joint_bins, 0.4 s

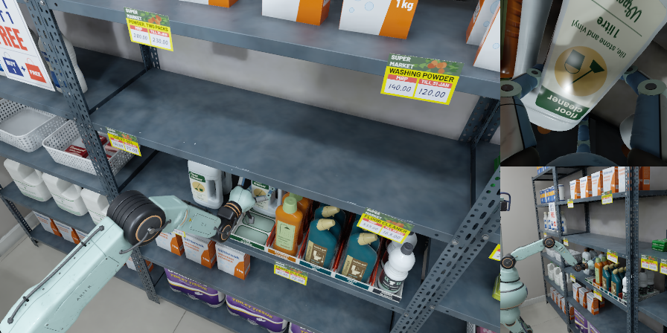R joints 17 59 82 -11 -56 -82, 793 -208 151, 99 -14 0, 14 99 1, 101, tips 0 -67 146, 51 25 147, -45 26 148. Torso joints 313. Base. Camera -35 -556 1071, 66 30 -69, 42 -91 0

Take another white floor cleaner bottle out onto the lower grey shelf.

128 127 129 128 128 126 155 128 128 128 128 128 128 128 128 128 128 128 128 128
